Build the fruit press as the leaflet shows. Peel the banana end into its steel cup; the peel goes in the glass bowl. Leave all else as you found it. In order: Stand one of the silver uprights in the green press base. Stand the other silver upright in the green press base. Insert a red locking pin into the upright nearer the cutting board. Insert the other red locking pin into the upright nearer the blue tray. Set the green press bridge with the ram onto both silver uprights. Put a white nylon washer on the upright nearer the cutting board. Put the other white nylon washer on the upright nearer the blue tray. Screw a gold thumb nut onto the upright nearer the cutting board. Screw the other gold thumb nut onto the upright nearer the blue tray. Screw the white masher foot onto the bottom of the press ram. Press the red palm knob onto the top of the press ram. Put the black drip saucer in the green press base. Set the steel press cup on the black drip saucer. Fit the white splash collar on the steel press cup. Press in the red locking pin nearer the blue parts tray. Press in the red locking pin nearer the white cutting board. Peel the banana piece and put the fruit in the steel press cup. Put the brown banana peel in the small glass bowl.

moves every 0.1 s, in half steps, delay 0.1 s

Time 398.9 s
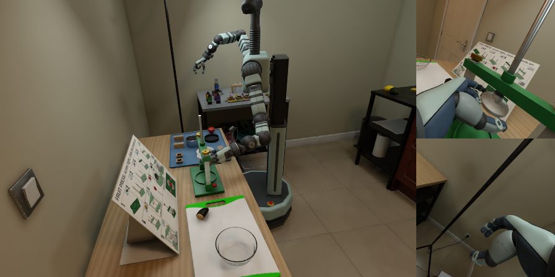C527 R475592723492599491400492499040t512513604i520566605m506566605r492534555e560535765 L487636480413531539542503591047t513501604i512420605m505464562r492466555e563625544

L504498501502506500500
hold
hold
L502500502
hold
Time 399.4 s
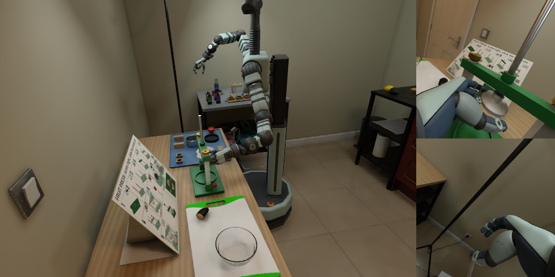C527 R475592724492599491400492499040t512513604i520566605m506566605r492534555e560535765 L487637480415531542545502589047t513501604i512420605m505464562r492466555e563623542

hold
L500496500498498500500t500496500i500503500
L500494500t500495500i500504500
Lt500495500i500504500
L502496502500498500500t500496500i500504500
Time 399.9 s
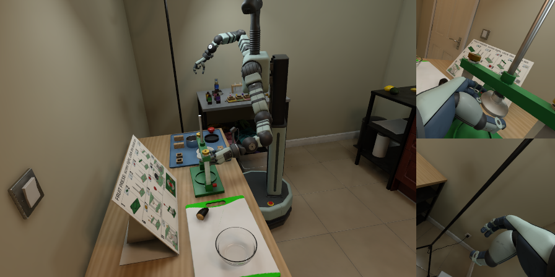C527 R475592724492599491400492499040t512513604i520566605m506566605r492534555e560535765 L487636480414531541544502590041t513497604i512424605m505464562r492466555e563623543

L504498503500496500500t500496500i500504500
L504498503500490500500t500496500i500504500
L503498507500474500500t500501500i500504500
L505496509500454500500t500499500i500501500
L504496513500444500500t501493500i501506500m500500499r500500499
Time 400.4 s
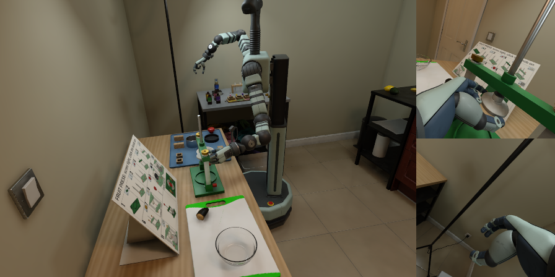C527 R475592723492599491400492499040t512513604i520566605m506566605r492534555e560535765 L487636480408532524526502596038t512496604i512428605m505464562r492466555e562633553

L504494515500442500500t501486500i501512500m500500497r500500497
L502494514500442502500t501483499i501515499
L500496512500440502500m500500497e445538609
L496496512500442500500t502483499i501516498m500500497r500500498
L497496510498442500500t503483499r500500498
